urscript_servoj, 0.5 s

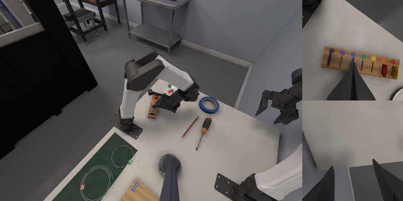R joints 0 24 74 81 89 1, 397 -297 127, 2 1 -100, 1 100 1, 75. L joints 43 17 113 75 102 -24, 234 209 48, -15 44 -89, 94 33 0, 0. Camera -98 37 635, 49 29 -82, 51 -86 0
servoj([0.0011, 0.4110, 1.3001, 1.4100, 1.5614, 0.0136]) # right
rq_move(0) # right
servoj([0.7581, 0.3036, 1.9639, 1.3091, 1.7842, -0.4242]) # left
rq_move(254) # left

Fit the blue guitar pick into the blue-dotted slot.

servoj([0.7574, 0.3158, 1.9850, 1.2702, 1.7785, -0.4273]) # left
rq_move(255) # left
